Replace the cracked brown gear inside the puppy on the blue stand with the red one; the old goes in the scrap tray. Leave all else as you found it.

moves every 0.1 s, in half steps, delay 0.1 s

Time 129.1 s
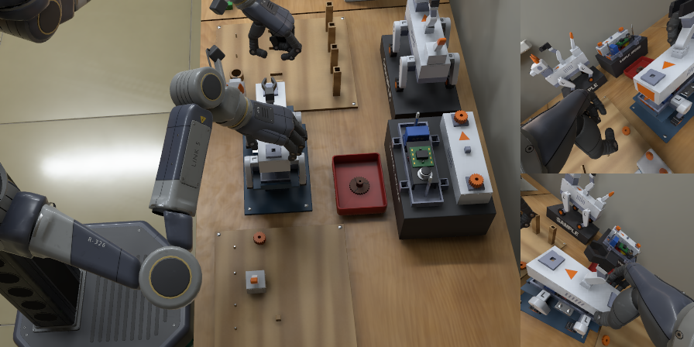C558 R488755424500600504600499507052t515511624i521579626m504579625r488578622l472575609e450727346 L488764484495597478403501523016t517475606i517431607m506456574r490460566l479461559e400741534

R496516498500500500500
R498516499
R498510499t501528495r500495499
hold
hold
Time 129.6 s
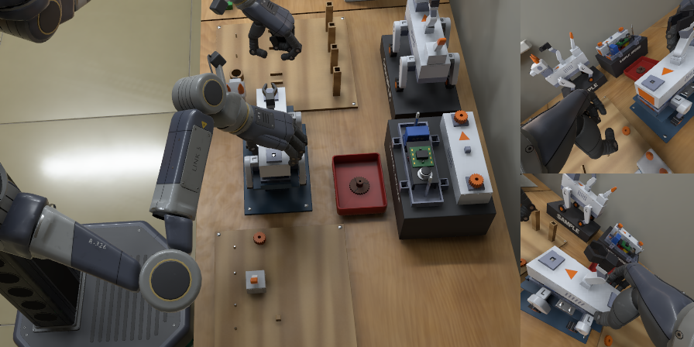C558 R488759424500600504600500507052t515511624i521579626m504579625r488578622l472575609e449729345 L488764484495597478403501523016t517475606i517431607m506456574r490460566l479461559e400741534

R496506498
R496514498500498500500
R496516498
R498512499500500500500
R498506499
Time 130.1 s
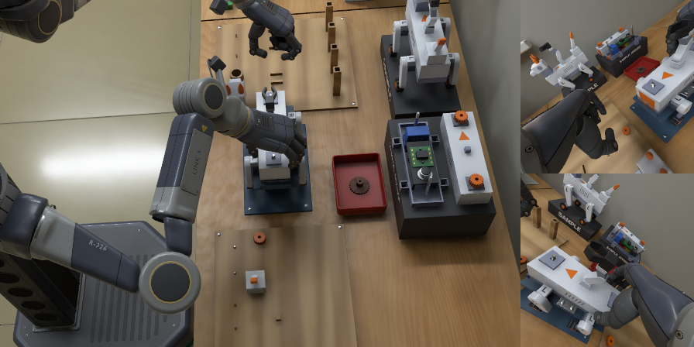C558 R488762424500600504600500508052t515511624i521579626m504579625r488578622l472575609e448731345 L488764484495597478403501523016t517475606i517431607m506456574r490460566l479461559e400741534

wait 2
R499498497t500521497i499488498m500494499r500497500l501500500
Rt500507500i500496500m500498500r500499500l501500500
Rt500499500i500501500m500501500r500501500l500501500
Rt500498500i500502500m500502500r500502500l499502500
Rt500498500i500503500m500503500r500504500l499504500
Rt500497500i500504500m500504500r500505500l500505500
Rt500496500i500506500m500507500r500508500l501509500
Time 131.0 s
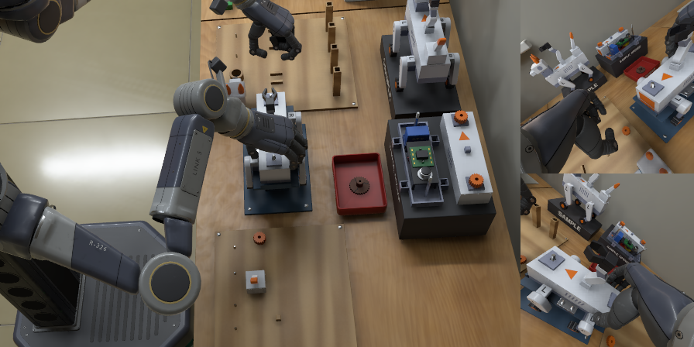C558 R488762424500600504600500508058t515508625i521581626m504581626r487580622l472577609e448732345 L488764484495597478403501523016t517475606i517431607m506456574r490460566l479461559e400741534

Rt500498500
Rm500503500l500508500
hold
R496496498
R496482498t500501500
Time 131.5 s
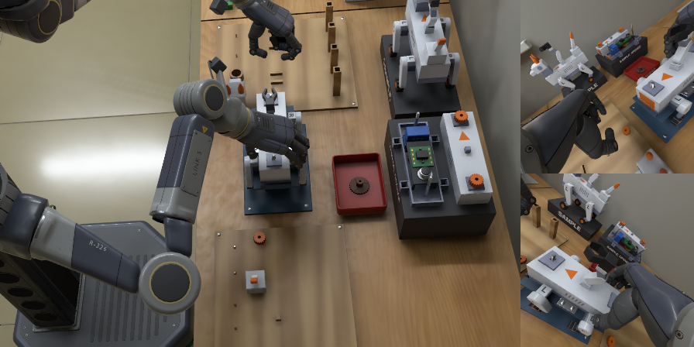C558 R488762424500600504600500508067t515506625i521587626m504587626r487588622l473590609e448732345 L488764484495597478403501523016t517475606i517431607m506456574r490460566l479461559e400741534

R498466499
R498460499e509474504
R496462498
R499474497
hold
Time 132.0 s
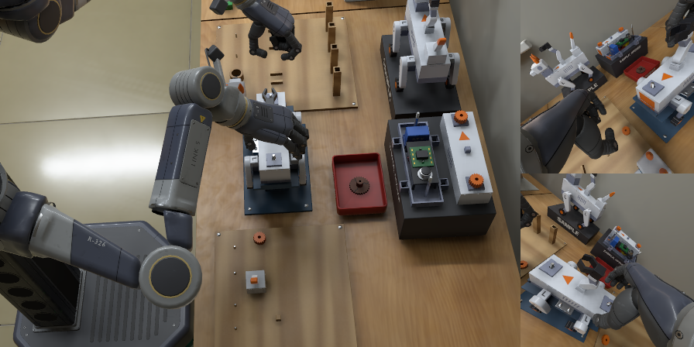C558 R488754424500600504600500508066t515506625i521587626m504587626r487588622l473590609e450727346 L488764484496597478403501523016t517475606i517431607m506456574r490460566l479461559e400741534

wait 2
Lt500500501i499499502
Lt501506509i498492511
Lt502519517i498478517
Lt501530515i499471513
Lt499528507i501478505
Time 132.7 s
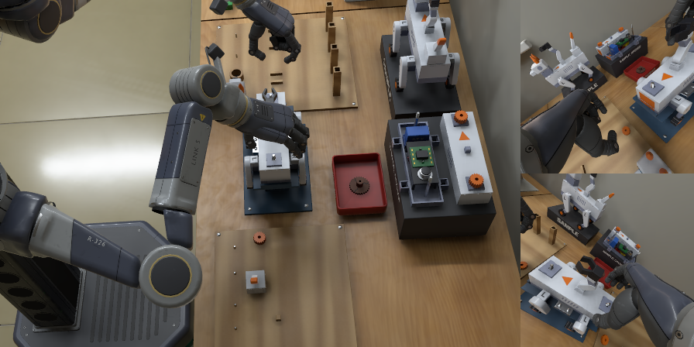C558 R488754424500600504600500508066t515506625i521587626m504587626r487588622l473590609e450726346 L488764484495597478403501523029t518482617i515420620m506456574r490460566l479461559e400741534

Lt497517501i501486499
Lt497509499
hold
hold
Rt500499500i500501500m500499500
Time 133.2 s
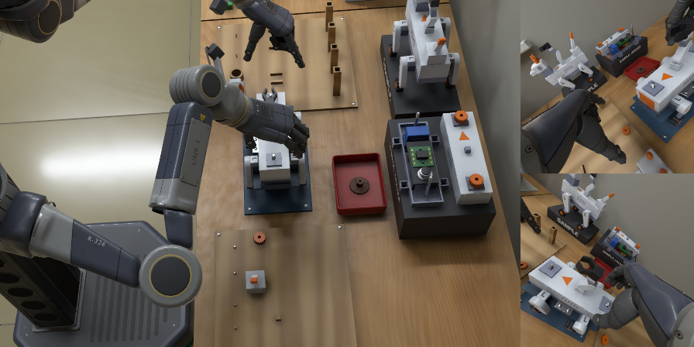C558 R488754424500600504600500508066t515506625i521587626m504587626r487588622l473590609e450726346 L488764484495597478403501523071t515512623i515394624m506456574r490460566l479461559e400741534

Rt500495500i499506500m500488496r500493499l500498501
Rt500489500i497512500m501466479r501472490l502481502
Rt500485499i495515498m502461462r502455466l506456489
Rt500487498i496512498m502473460r502463451l507451462
Rm501490475r501484460l503472452
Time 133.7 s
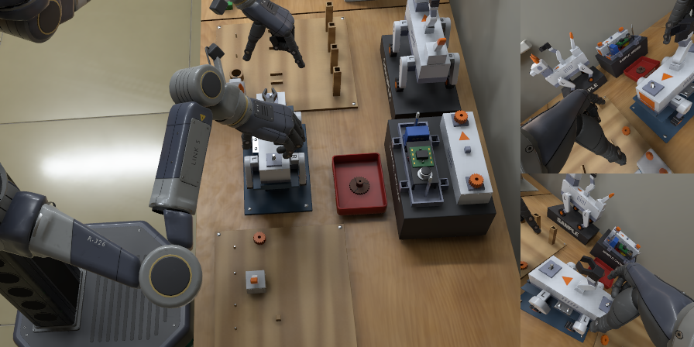C558 R488754424500600504600500508067t515493624i517602625m505548595r489548598l477554605e450726346 L488764484495597478403501523072t515512623i515394624m506456574r490460566l479461559e400741534

Rm500497490r501497479l500495465
Rm500499494r501500494
Rm500500495
Rr500500498l501500498
hold
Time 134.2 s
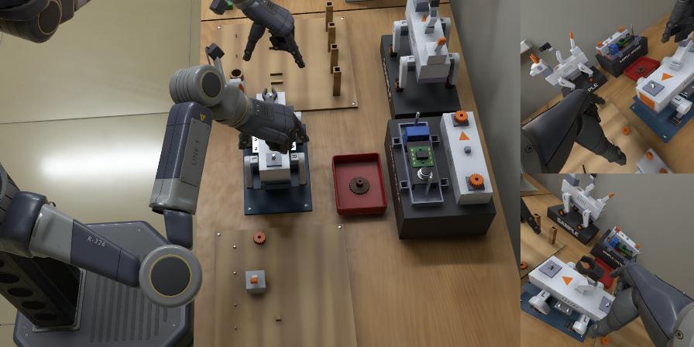C558 R488754424500600504600500508071t515488623i516606624m506543574r490540567l478539560e450726346 L488764484495597478403501523072t515512623i515394624m506456574r490460566l479461559e400741534

hold
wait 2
R495492487t500504501i500498500 L500510496t500495501i500502500
R490488474502500501500t500516502i499490502 L501522494t500485502i500510502
R484496456506498501500t500517501i499484501 L500526491t500484501i500512501
R480512441508498501500t500514500i500484501 L500524491t500487500i500509500
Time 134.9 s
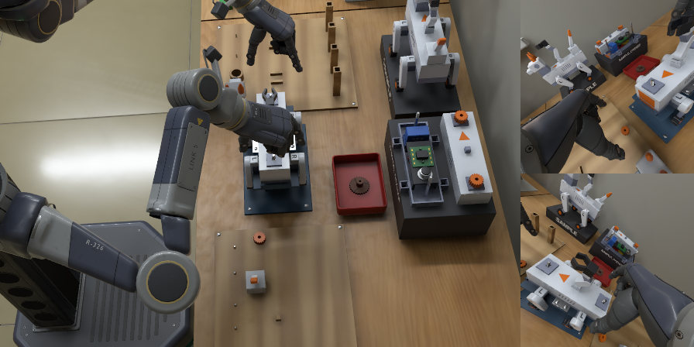C558 R487752421500600505600500508058t515498624i515599625m506543574r490540566l479539559e449727344 L489767483495597478403501523057t515502625i515404627m506456574r490460566l479461559e399743534

R478528431508498501500t500511500i500488500e454538427 L500528491t500490500
R477540429508498501500t500515500i500487500e441544421 L501532492499500502500t500487500i500508499
R478552431511498500500t500509500i500488500e429552429 L501536492t500487500i500510500
R479560438511498500500i500495500 L501538492i500511500
R482568446508498501500t500502500i500495500 L501536492t500498500i500511500
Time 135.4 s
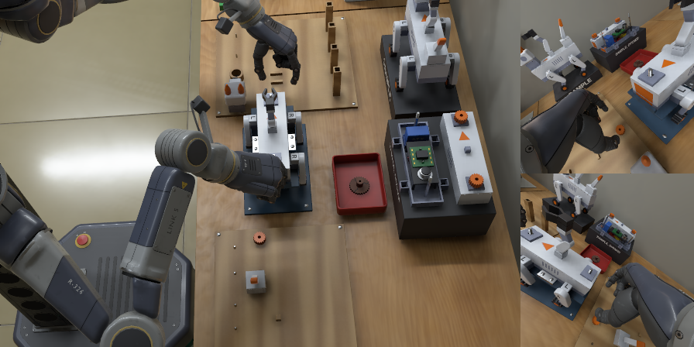C558 R482763403499599514600500510028t515517624i515577625m506543574r490540566l479539559e435738325 L489776481494597478403500523031t515483625i515418626m506456574r490460566l479461559e399747532

R485572454508498501500 L501534494t500499500i500505500e498510495
R489572467508498501500t500503500 L500526496t500502500
R493568477508498501500t500506499i500494499e437536483 L499520497t500496499i500505499m500500499r500500499l500500499
R495556487506498501500t500502500i500499500 L499518497t500498500i500502500m500501500r500500501l499500500
R497540492t501507499i501492499m500500499 L498516499t500496499i500504499m500500499r500500499l500500499
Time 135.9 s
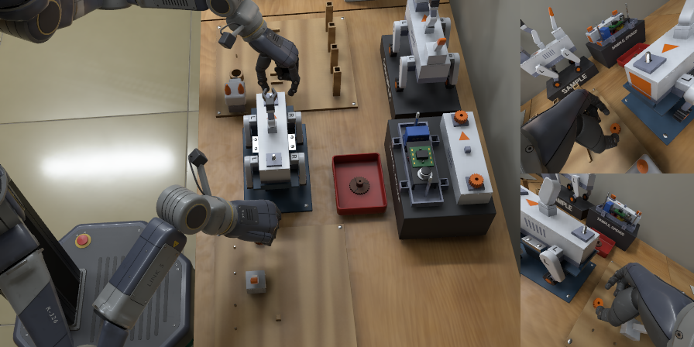C558 R479782394497598521599500512021t515522624i515571625m506543574r490540566l479539559e414752315 L490784480494597478403500523023t515480624i516427625m506456574r490460565l479461559e398750530

R498522499t500498500i500502500m500501500 L498510499t500500501i500499500m500500501r500500501l500500501
Rm500500501 Lt500501500
Rm500500501 Li499499500
hold
hold
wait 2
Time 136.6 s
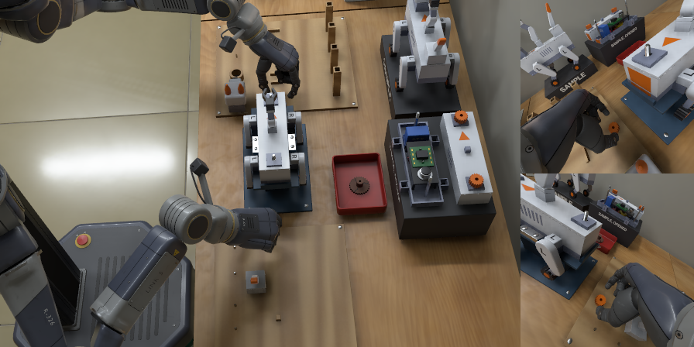C558 R479786394497598522599500512023t515520624i515573625m506543574r490540566l479539559e410754315 L490786480495597478403500523023t515480624i515427625m506457574r490460566l479461560e397751529

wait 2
R500516500 L498514499
R500530500502500501500 L497530501503500499500
R500532500 L497532501
R500524500 L498524499
R498514499 L498512499
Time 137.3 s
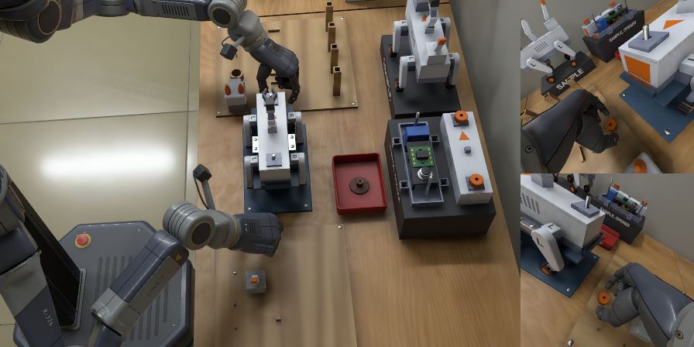C558 R479791394497597523599501512023t515520624i515573625m506543574r490540566l479539559e408757316 L490791480495598479403500523023t515480624i515427625m506457574r490460566l479461560e396753528

hold
Rt500507499i500494499m500500499
Rt501516497i502484497m500500497r500500497l500501498 L498502499
Rt502524494i503478494l501500497 Lt499497500i500503500
Rt501518496i502484496m500500497r500500497l501500497 Lt499496500i500504500
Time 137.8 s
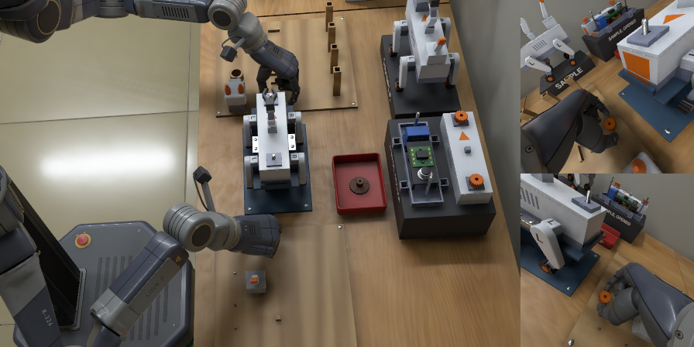C558 R479792394497597523599500512010t516529623i517564624m506543572r490540564l479539558e408757316 L490792480495598479403500523023t516480624i515427625m506457574r490460566l479461560e396754527

Rt500508499i500493499m500500497r500500497l501500498
Rm500500497r500500497l500500498 Lt500496500i500504500
Ri501492498m500500497r500500497l500500498 Lt500495500i500504500
Rt500510498i501489497m500500497r500500497l500500498 Li500504500
Lt499500500i500504500
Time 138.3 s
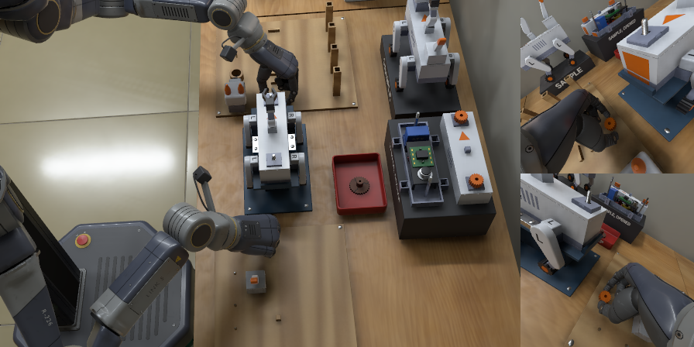C558 R479792394497597523599500512009t516530623i516564624m506543568r490540560l479539554e408757317 L490792480495598479403500523018t516478625i515433625m506457574r490460566l479461560e396754527

Rm500500497r500501498l500501498 Li500504500
Li500504500
Li500504500
Rt500511497i501489497m500501498r499501499l500501499 Li500504500
Li500505500
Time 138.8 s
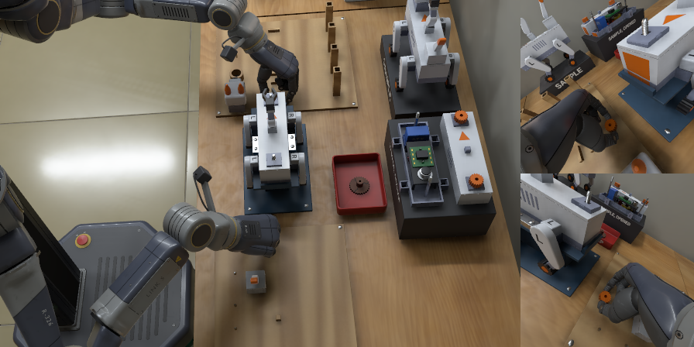C558 R479792394497597523599500512009t516530623i516564624m506544564r490540558l479540552e408757317 L490792480495598479403500523015t515478624i515438625m506457575r490460566l479461560e396754527

Li501505500
Rr500502499l500501499 Li501505500
Lt500495499i501503499r500500499
Lt500489498i501507497m500500498r500500498l500500498
Lt501484497i502512495m500500497r500500497l501500497
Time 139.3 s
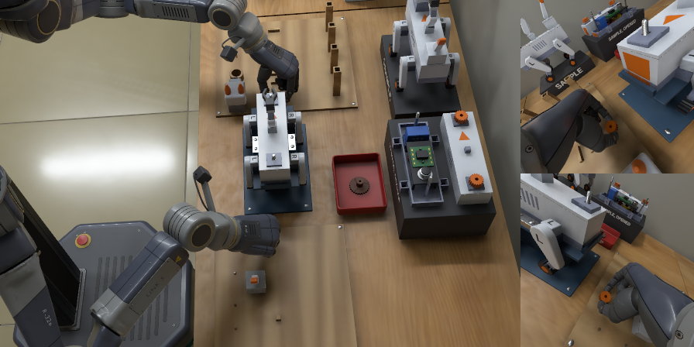C558 R479792394497597523599500512009t516530623i515564624m506544563r490543556l478542551e408757317 L490792480495598479403500523013t515478624i516442626m506457575r490460566l479461560e396754527

Lt501483496i502512495m500500497r500500497
R498500499 Li502512496m500500497r500500497l501499497
R498492499 L500492500m500500497r500500497
R500478500 L501478498m500500497r500500497l500500498
R501452503501496498500e525476493 L500454496t501488498m500500497r500500497l500500498
